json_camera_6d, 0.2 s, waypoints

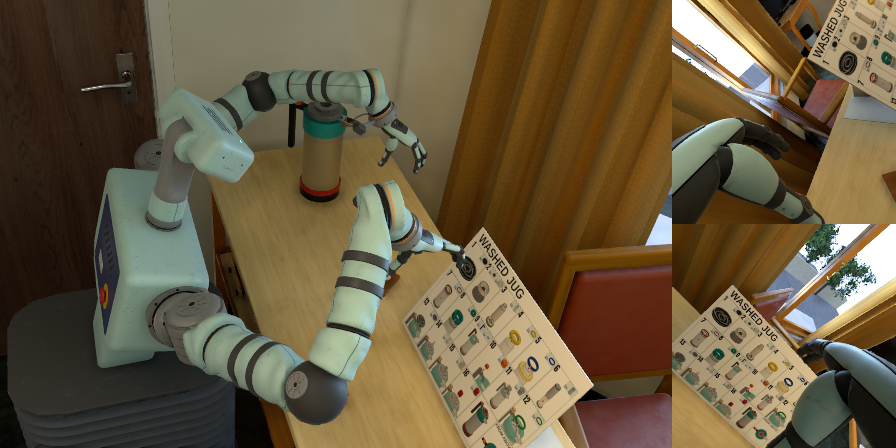R 143 83 1264, -7 74 67, 95 -16 28, 81, tips 12 -32 89, 18 110 90, 3 110 91. L 143 -134 1656, -8 74 67, -99 -16 6, 67, tips 13 1 105, 20 -77 106, 5 -79 105. Base. Camera 1290, 7 -74 -67
{"right": {"position": [0.143, 0.083, 1.264], "rotation": [-0.314, -0.651, 0.691, 0.947, -0.159, 0.281], "gripper": 0.081, "thumb": [0.012, -0.032, 0.089], "index": [0.018, 0.110, 0.090], "middle": [0.003, 0.110, 0.091]}, "left": {"position": [0.143, -0.134, 1.656], "rotation": [-0.153, 0.652, -0.742, -0.985, -0.159, 0.063], "gripper": 0.067, "thumb": [0.013, 0.001, 0.105], "index": [0.020, -0.077, 0.106], "middle": [0.005, -0.079, 0.105]}, "base": [0.000, 0.000, 0.000]}

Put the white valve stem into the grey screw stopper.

{"right": {"position": [0.143, 0.083, 1.264], "rotation": [-0.314, -0.651, 0.691, 0.947, -0.159, 0.280], "gripper": 0.081, "thumb": [0.012, -0.032, 0.089], "index": [0.018, 0.110, 0.089], "middle": [0.003, 0.110, 0.091]}, "left": {"position": [0.139, -0.086, 1.670], "rotation": [-0.092, 0.661, -0.745, -0.993, -0.120, 0.017], "gripper": 0.051, "thumb": [0.013, -0.005, 0.104], "index": [0.020, -0.066, 0.106], "middle": [0.005, -0.067, 0.105]}, "base": [0.000, 0.000, 0.000]}
